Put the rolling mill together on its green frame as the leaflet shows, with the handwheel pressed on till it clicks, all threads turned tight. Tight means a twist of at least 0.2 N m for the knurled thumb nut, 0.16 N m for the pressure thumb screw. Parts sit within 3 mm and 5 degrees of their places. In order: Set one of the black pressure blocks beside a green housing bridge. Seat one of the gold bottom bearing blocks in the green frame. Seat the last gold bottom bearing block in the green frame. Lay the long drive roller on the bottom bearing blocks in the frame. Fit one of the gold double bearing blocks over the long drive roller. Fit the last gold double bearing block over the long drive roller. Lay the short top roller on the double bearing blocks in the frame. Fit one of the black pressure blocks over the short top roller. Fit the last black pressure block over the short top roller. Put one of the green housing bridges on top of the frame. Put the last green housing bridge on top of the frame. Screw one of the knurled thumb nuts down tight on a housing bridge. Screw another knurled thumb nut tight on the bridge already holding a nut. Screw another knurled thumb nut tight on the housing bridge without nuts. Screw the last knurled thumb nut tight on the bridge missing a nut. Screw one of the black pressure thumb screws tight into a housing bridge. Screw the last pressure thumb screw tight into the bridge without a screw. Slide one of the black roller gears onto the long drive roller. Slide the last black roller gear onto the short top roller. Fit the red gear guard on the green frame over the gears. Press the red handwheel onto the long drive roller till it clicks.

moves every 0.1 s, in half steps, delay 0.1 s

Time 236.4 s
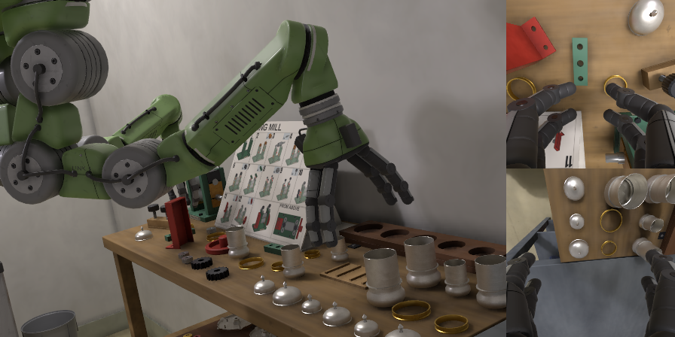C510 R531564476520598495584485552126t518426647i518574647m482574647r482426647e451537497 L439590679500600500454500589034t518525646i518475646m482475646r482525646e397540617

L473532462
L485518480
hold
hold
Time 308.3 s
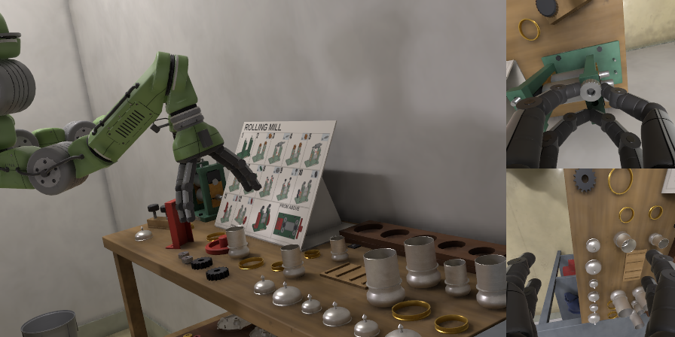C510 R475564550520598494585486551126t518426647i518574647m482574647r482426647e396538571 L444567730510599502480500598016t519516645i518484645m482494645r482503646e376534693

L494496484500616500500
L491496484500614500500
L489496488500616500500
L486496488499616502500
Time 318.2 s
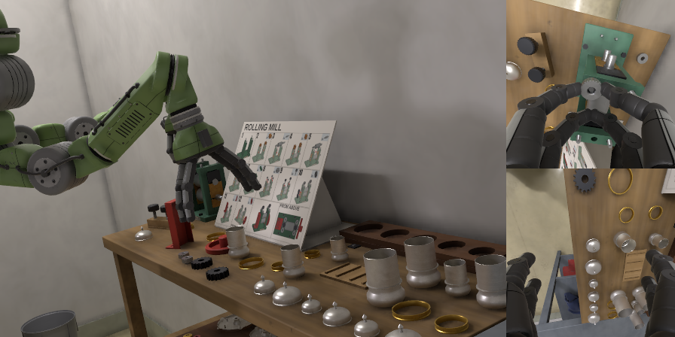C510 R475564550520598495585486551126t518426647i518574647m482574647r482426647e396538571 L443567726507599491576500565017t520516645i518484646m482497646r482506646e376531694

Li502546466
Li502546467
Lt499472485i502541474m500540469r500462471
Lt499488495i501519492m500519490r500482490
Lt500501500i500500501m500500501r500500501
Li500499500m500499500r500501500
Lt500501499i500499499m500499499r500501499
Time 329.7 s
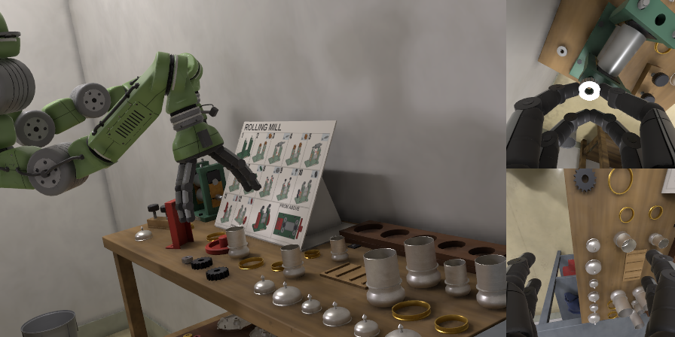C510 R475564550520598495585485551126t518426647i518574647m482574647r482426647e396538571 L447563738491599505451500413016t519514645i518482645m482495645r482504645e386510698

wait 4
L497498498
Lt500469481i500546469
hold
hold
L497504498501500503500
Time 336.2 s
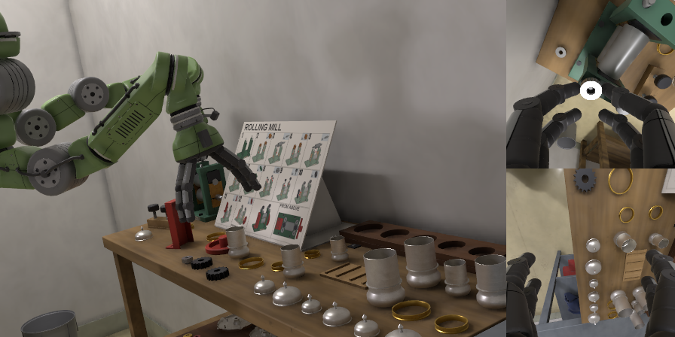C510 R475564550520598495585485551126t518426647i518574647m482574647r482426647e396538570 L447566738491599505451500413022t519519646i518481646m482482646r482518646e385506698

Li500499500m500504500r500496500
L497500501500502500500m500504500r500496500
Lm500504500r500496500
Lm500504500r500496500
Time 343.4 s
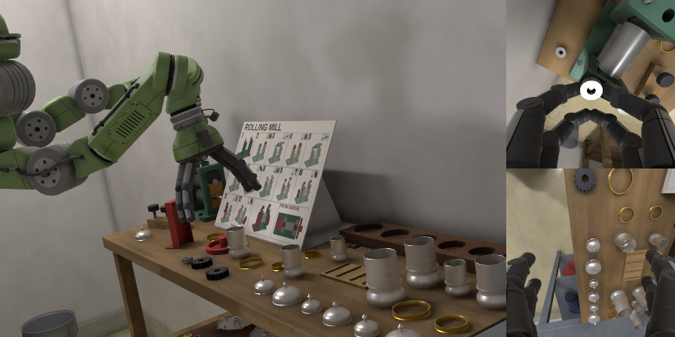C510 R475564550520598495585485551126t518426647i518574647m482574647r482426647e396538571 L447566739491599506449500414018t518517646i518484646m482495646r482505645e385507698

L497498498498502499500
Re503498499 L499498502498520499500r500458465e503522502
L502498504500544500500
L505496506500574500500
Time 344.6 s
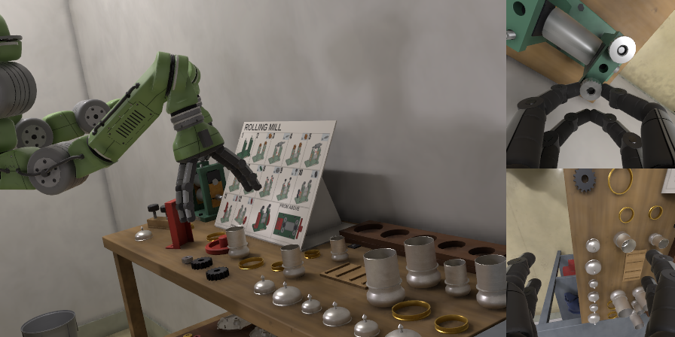C510 R475564550520598494585486551126t518426647i518574647m482574647r482426647e396538571 L454566740506599509415500553016t518516645i518484646m482496645r482504645e384521697

Re503498499 L503498485500616500500e504518508
Re502496501 L498498484500616500500e506516509
L494498484500616500500
L491498484500616500500
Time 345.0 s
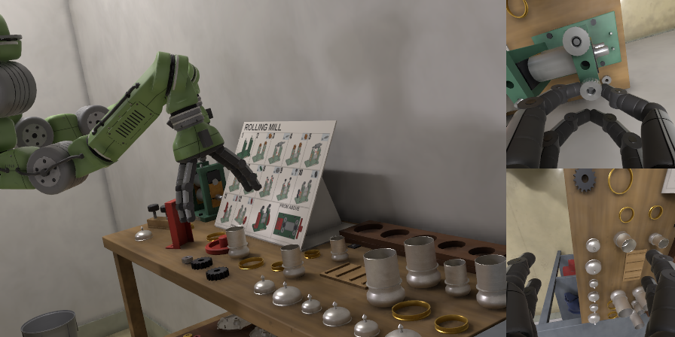C510 R475564550520598495585486551126t518426647i518574647m482574647r482426647e396538571 L456566737511599502486500599016t518516645i518484646m482496645r482504645e385525698

L488498485499616502500
L485498487499616502500
L482498490500614500500t501471484i500541474m500538471r500463472
L483498493500596500500t500487495i500519492m500518491r500482491
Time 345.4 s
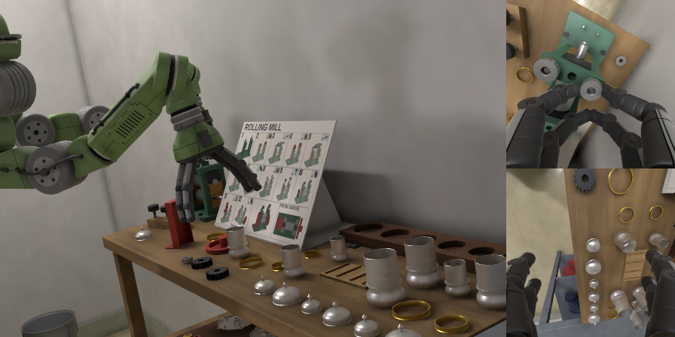C510 R475564550520598495585485551126t518426647i518574647m482574647r482426647e396538571 L455567733508599493567500575016t518516645i518484646m482496645r482504645e385525700

L485498497500574500500t500501500i500501500m500500501r500500501
L488498499500544500500i500499500m500499500r500501500
L492496502500518500500t500501500i500499500m500499499r500501499
L496496502t500501500i500499500m500499499r500501499
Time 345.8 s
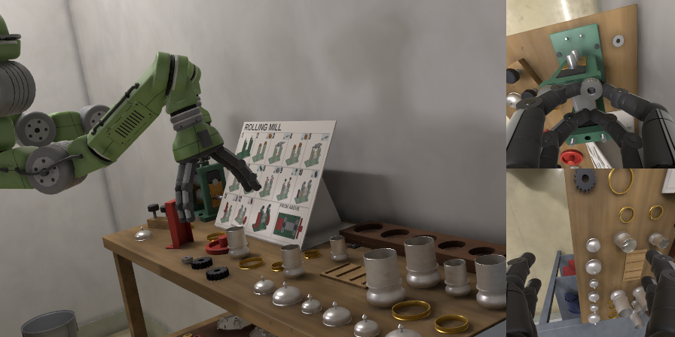C510 R475564550520598495585485551126t518426647i518574647m482574647r482426647e396538571 L452566732503599490596500528021t518519646i518482646m482493647r482507646e386525700

L497496501500496500500t500503499i500496499m500496499r500504499
L500496500500478500500t500509500i500492500m500487500r500514501
L502496501500454500500t500507501m500485501r500515501
L505496503500424500500t500503501i500497501m500488501r500512501
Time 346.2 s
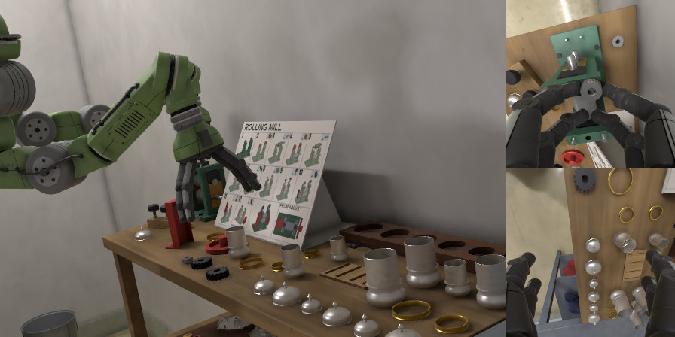C510 R475564550520598495585485551126t518426647i518574647m482574647r482426647e396538571 L453566732504599490595500532029t518523646i518478646m482489645r482511645e386525700

L507498507500398500500t501498500
L508498510500386500500m500497500
L505498513500384500500i500501500
L502498516500384500500r500501500
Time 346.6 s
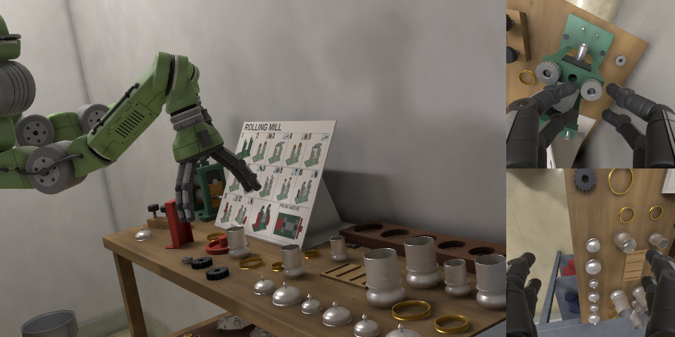C510 R475564550520598495585485551126t518426647i518574647m482574647r482426647e396538571 L455566734509599495552500585034t519525646i518475647m482477646r482523646e385524699

L497498515500384500500
L495498514500384500500
L491498513500384500500
L488498514500384500500
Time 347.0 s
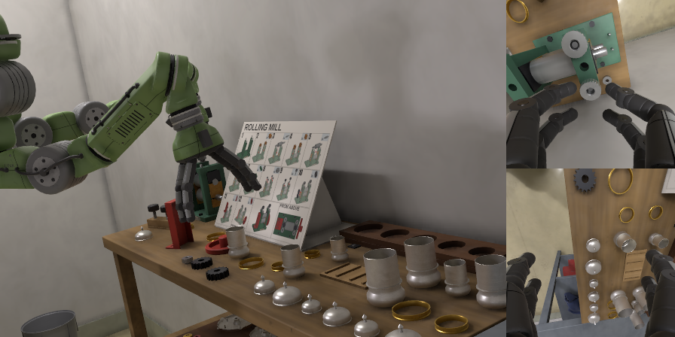C510 R475564550520598495585485551126t518426647i518574647m482574647r482426647e396538571 L455566738510600503468500595033t519525646i518475647m482476646r482524646e384522698

L485498512500384500500e502484497
L484498509502384501500e507486497
Re502500501 L482498505502384501500e507482497
L483498500501384498500
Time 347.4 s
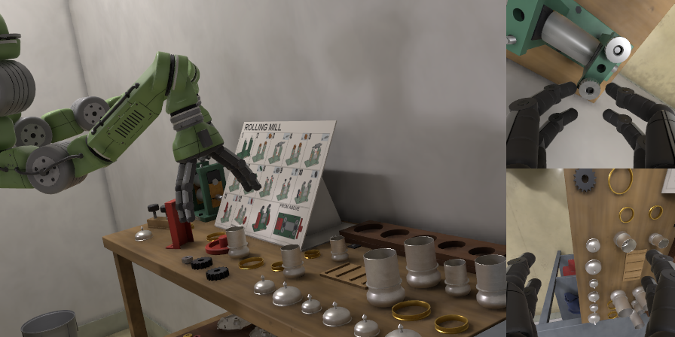C510 R475564550520598495585485551126t518426647i518574647m482574647r482426647e396537571 L453566740503600509407500537033t519525646i518475647m482476646r482524646e384518697

Re503502499 L482498498501382498500e504476501
L482498495500382500500e511486505
L484498492500386500500e512492508
L487500491500404500500e508494506
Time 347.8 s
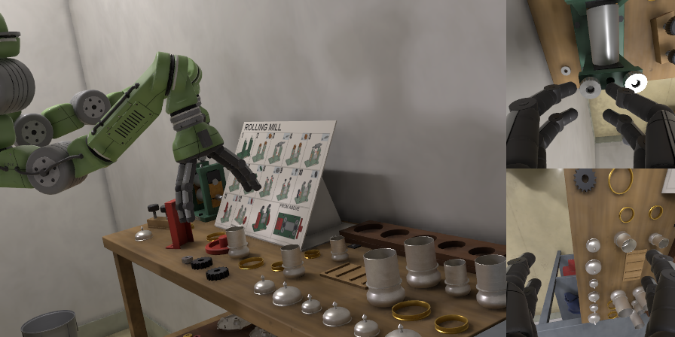C510 R475564550520598494585485551126t518426647i518574647m482574647r482426647e396538571 L449565740495599509412500452033t519525646i518475647m482476646r482524646e385514697

L490498493500426500500i500502500m500501500r500499500e507496505
L492500494500458500500t500496500i500506500m500505500r500496500e505498503
Le503500502
L497502498t500496500i500506499m500505500r500496500
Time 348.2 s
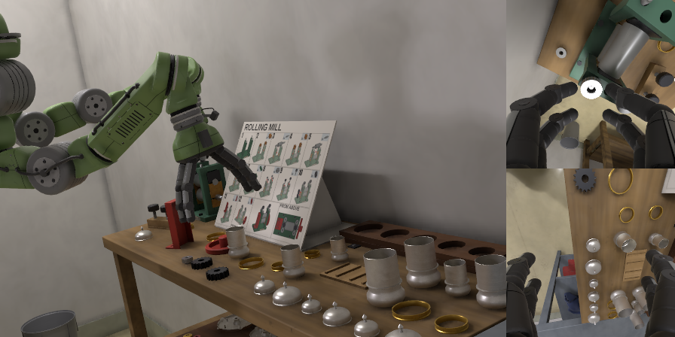C510 R475564550520598494585486551126t518426647i518574647m482574647r482426647e396538571 L447566739491599505450500413030t519524646i518477647m482477646r482523646e386514698

Lt500496500i500506499m500505500r500496500
L497502501t500496500i500501500m500505500r500496500
Lt500496500m500505500r500496500
Lt500501500m500505500r500496500
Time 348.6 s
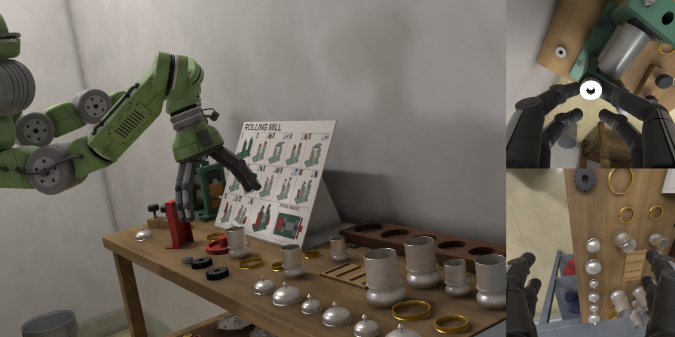C510 R475564550520598495585485551126t518426647i518574647m482574647r482426647e396538571 L447566738491599505450500413021t519519646i518482647m482484646r482518646e386514698

L496500499500502500500m500505500r500496500
Lm500505500r500496500
Lm500505500r500495500
L497498501500502500500m500505500r500495500
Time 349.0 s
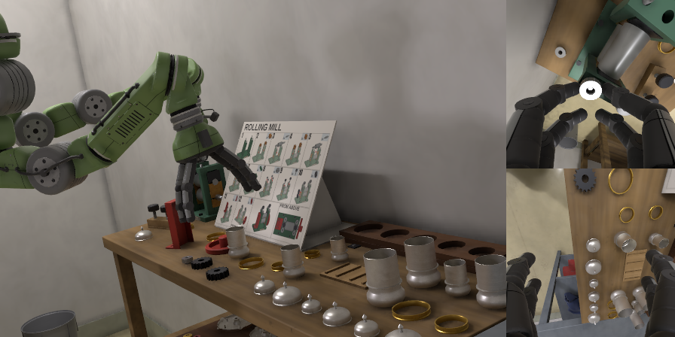C510 R475564550520598495585485551126t518426647i518574647m482574647r482426647e396538571 L447566738491599505450500414023t519519646i518481647m482489647r482513646e386514698

Lm500505500r500495500
Lr500495500
Lr500495500
Lt500490496i500516494m500514492r500486493
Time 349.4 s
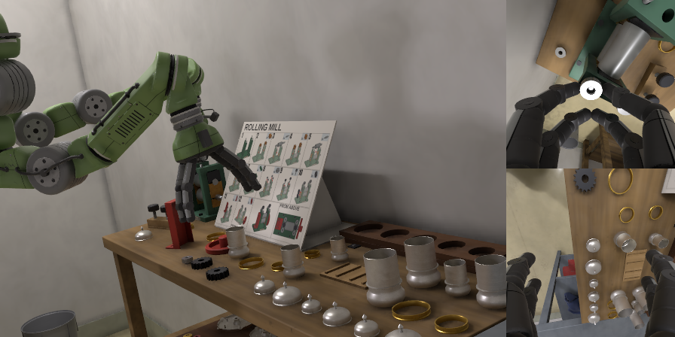C510 R475564550520598495585485551126t518426647i518574647m482574647r482426647e396538571 L447566739491599505449500414023t519520646i518481647m482494647r482508647e386514698

Lt500477490i500534483m500532479r500469480
L498498499500502500500t500467481i500546468m500544462r500458464
L500498500500520500500t499467481i500546467m500544462r500458464
L501498503500544500500r500458464
L504498505499574497500
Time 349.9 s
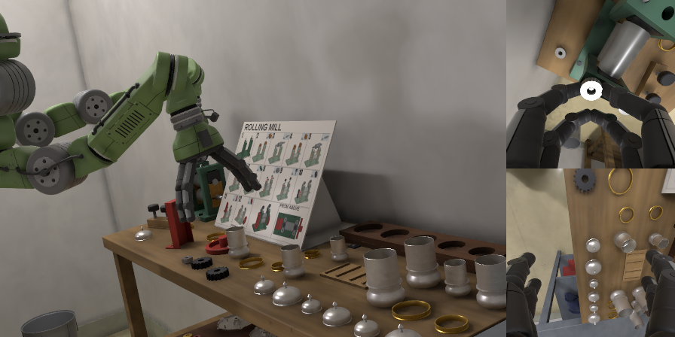C510 R475564550520598494585485551126t518426647i518574647m482574647r482426647e396538571 L447567739491599506444500417016t519516645i518484646m482496645r482505645e386515698

L508496506498600499500
L511496505500614500500t501468481
L512498503500618500500
L511496498500618500500
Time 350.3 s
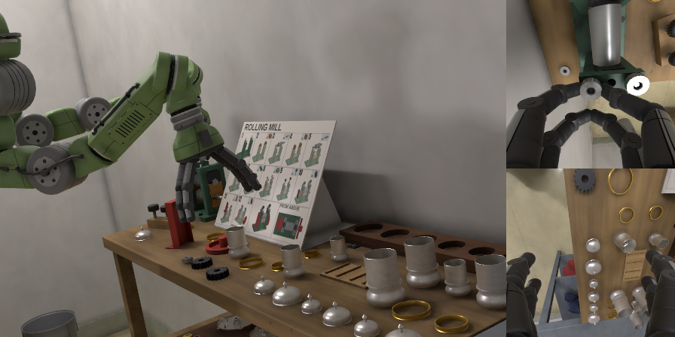C510 R475564550520598494585486551126t518426647i518574647m482574647r482426647e396538571 L450567741497599510404500470016t518516645i518484646m482496645r482505645e386520698

Re503498499 L512496493500618500500e502530504
L511498491500618500500
L508496488500618500500
L505498486500618500500
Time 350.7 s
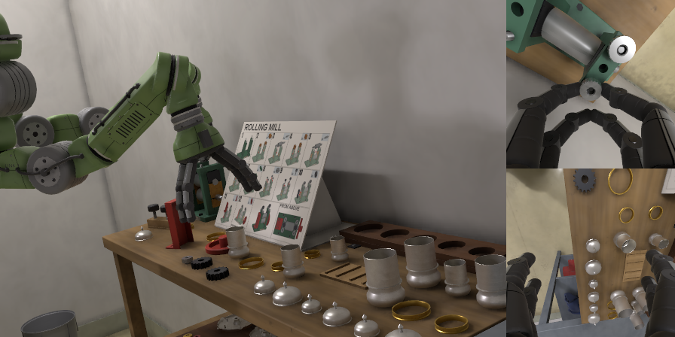C510 R475564550520598495585486551126t518426647i518574647m482574647r482426647e396538571 L454567740505599509416500554016t519516645i518484646m482496645r482505645e385527698

L501498484499616502500
L498498484499616502500
L494498484500618500500
L491496484500618500500
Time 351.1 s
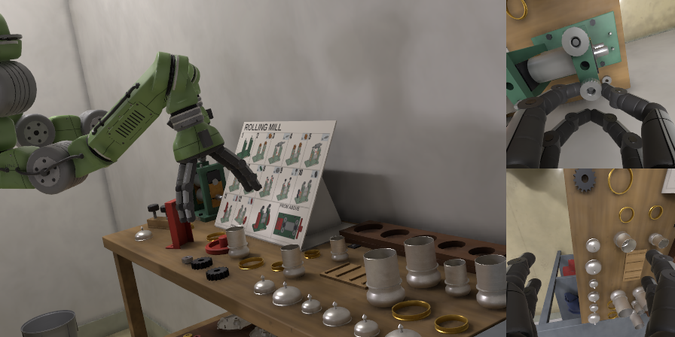C510 R475564550520598495585486551126t518426647i518574647m482574647r482426647e396538571 L456567737510599502488500599016t519516645i518484646m482496645r482505645e386528699

L488498485499618502500
L485498487499616502500
L482496490500614500500t500472485i500541474m500539470r500462471
L482496495500598500500t500488495i500519492m500519490r500482491
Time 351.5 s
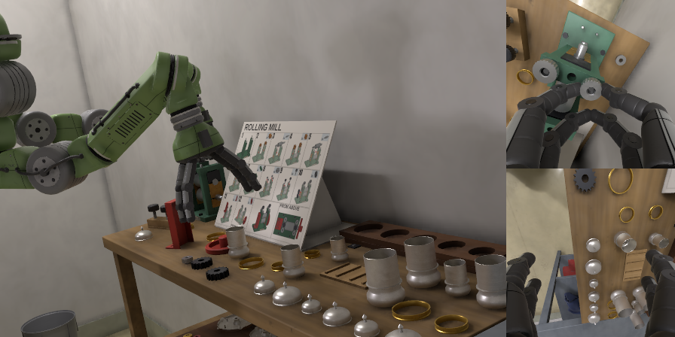C510 R475564550520598495585485551126t518426647i518574647m482574647r482426647e396538571 L455567733507599493568500573016t519516645i518484646m482496645r482505645e386528700

L485496497500574500500t500501500i500501500m500501500r500500501
L490496500500544500500t500501500i500499500m500499500r500501500e503486502
Re506506499 Lt500501500i500499500m500499499r500501499e503486502
L494496501t500501500i500499500m500499499r500501499
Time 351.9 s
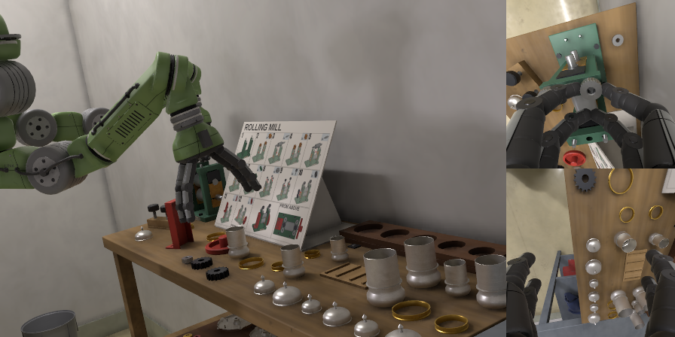C510 R475564550520598495585485551126t518426647i518574647m482574647r482426647e396537571 L452566732503599490597500525021t519519646i518482647m482494647r482507647e387527701

L496498499500498500500t500504499i500497499m500496499r500504499
L499494502500478500500t500509500i500493499m500487500r500513500
L503494502500454500500t500508501i500494500m500484501r500514501
L505496503500424500500t500504501i500497500m500487501r500512501
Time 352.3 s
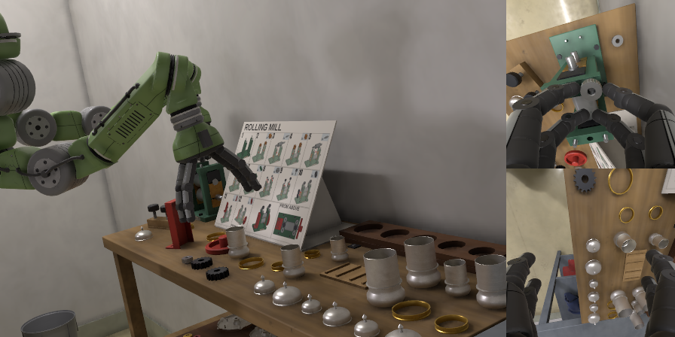C510 R475564550520598495585485551126t518426647i518574647m482574647r482426647e396538571 L453566732503599490595500530029t519523645i518479646m482490645r482512645e387526701

L507498507500398500500t500499501i500500501
L507498512500386500500t500497500m500497500
L505498513500384500500t500497500
L501500513500384500500m500499500
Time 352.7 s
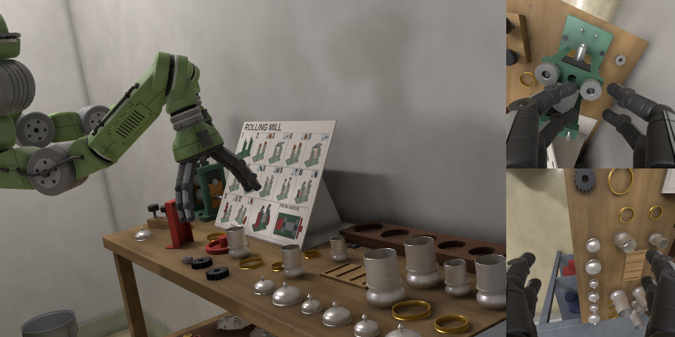C510 R475564550520598495585485551126t518426647i518574647m482574647r482426647e396538571 L455566734508599494554500584034t519526646i518476647m482477646r482524647e386525700

L498498513501382498500
L495498514501382498500
L493498514500384500500
L488500514500384500500
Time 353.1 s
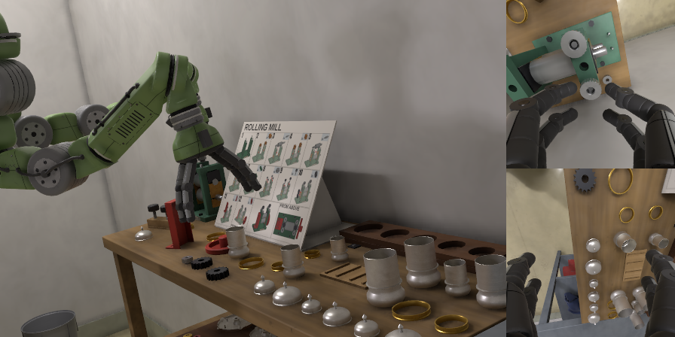C510 R475564550520598495585485551126t518426647i518574647m482574647r482426647e396538571 L455566738510599503470500595032t519524646i518476647m482476646r482524647e384524698

L487498513500382500500
L483498508500382500500
L482496505500382500500
L482498502500384500500e507480500
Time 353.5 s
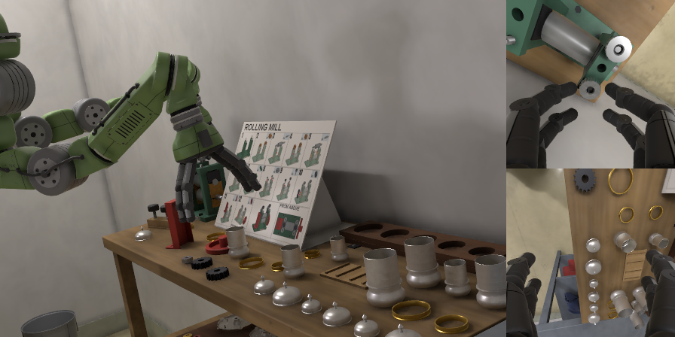C510 R475564550520598495585485551126t518426647i518574647m482574647r482426647e396538571 L453566740504600509407500538032t519524646i518476647m482476646r482524647e384519697

L482498498501384498500
L482500495500382500500e506480502
L484496492500384500500e509484504
L487498491500402500500e508492506
